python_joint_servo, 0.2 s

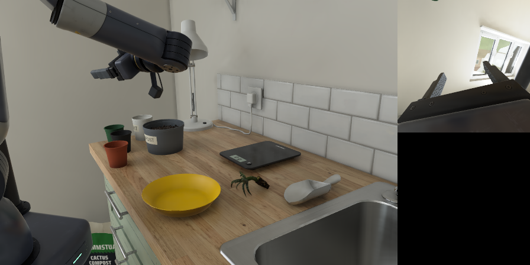R joints -44 21 93 74 110 36, 141 357 333, -93 36 -10, -28 -85 -44, 91. Torso joints 525. Camera 588 -352 377, -28 92 -28, 96 28 -5
arm.servo_j([-0.764, 0.369, 1.620, 1.285, 1.920, 0.622])
arm.gripper.move(0.091)
torso.move(0.525)

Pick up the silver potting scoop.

arm.servo_j([-0.746, 0.409, 1.503, 1.180, 1.900, 0.593])
arm.gripper.move(0.051)
